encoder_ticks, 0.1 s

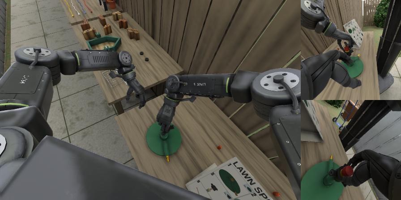R joints 85 0 -124 72 -45 70 59, 383 39 190, 0 1 -100, -100 9 1, 31, tips 13 15 104, 20 59 105, 5 58 105, -8 34 55, -18 33 50. L joints 74 47 -102 77 132 -76 -68, 420 210 224, -51 4 -86, 8 100 0, 53, tips 13 -6 105, 20 -72 105, 5 -72 105, -8 -34 55, -18 -33 50. Torso joints 911. Base. Camera 122 26 769, 52 18 -83, 33 -94 0
3012,2043,639,2863,1533,2849,2717,31,13,15,104,20,59,105,5,58,105,-8,34,55,-18,33,50,2889,2582,883,2927,3550,1179,1273,53,13,-6,105,20,-72,105,5,-72,105,-8,-34,55,-18,-33,50,911,0,0,2048

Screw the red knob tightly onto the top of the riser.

3007,2034,644,2852,1514,2876,2702,27,13,15,104,20,55,105,5,53,105,-8,34,55,-18,33,49,2889,2581,883,2927,3550,1180,1275,53,14,-6,105,20,-73,105,5,-72,105,-8,-34,55,-17,-33,50,911,0,0,2048
